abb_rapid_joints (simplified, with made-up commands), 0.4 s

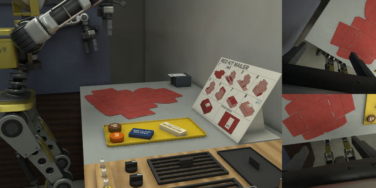R joints 123 7 -93 78 -58 98 -107, 402 28 392, 0 0 -100, 0 -100 0, 110. L joints 12 93 -1 98 102 -91 30, 377 464 257, 13 -16 -98, 34 -92 20, 110. Torso joints 418. Base. Camera 140 -1295 465, 30 91 -28, 95 -32 -1
T_ROB_R: MoveAbsJ [122.7,7.0,-92.9,78.2,-58.3,97.6,-107.4], v10, fine, tool0;
T_ROB_R: g_MoveTo 110.0;
T_ROB_L: MoveAbsJ [11.8,92.8,-1.3,98.4,102.4,-91.1,29.9], v10, fine, tool0;
T_ROB_L: g_MoveTo 110.0;
Set_torso [418.0];
Set_base [0.0,0.0,0.0];

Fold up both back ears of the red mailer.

T_ROB_R: MoveAbsJ [122.8,7.1,-92.8,78.3,-58.3,97.7,-107.4], v10, fine, tool0;
T_ROB_L: MoveAbsJ [28.3,75.7,-22.0,90.6,89.8,-87.2,32.1], v300, fine, tool0;
Set_base [-0.1,0.0,0.0];
